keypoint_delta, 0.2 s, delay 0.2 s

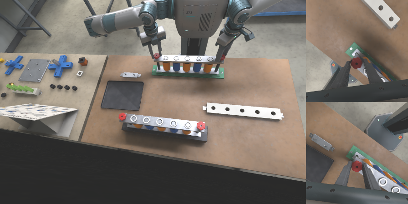R -90 681 593, 0 100 0, 96 0 29, 36. L 268 681 534, -1 100 0, -76 0 -65, 46. Base. Camera 844, -15 91 39, 99 16 0

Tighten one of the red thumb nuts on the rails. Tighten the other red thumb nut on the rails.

R500500499540500532459500469 L500501499530499547469499453 B500500500
